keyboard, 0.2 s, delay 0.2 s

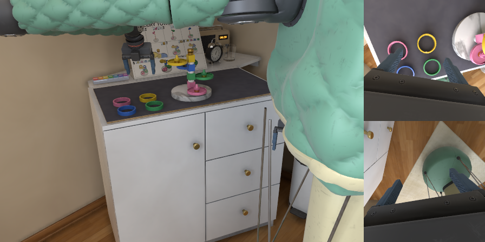R 406 673 1140, -8 98 -16, 90 0 -44, 110. L -181 380 1313, 4 94 33, 100 -1 -9, 94. Camera 1329, -1 42 91, 100 3 0

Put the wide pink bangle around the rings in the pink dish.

L> a28 f25 s1 i3 q3
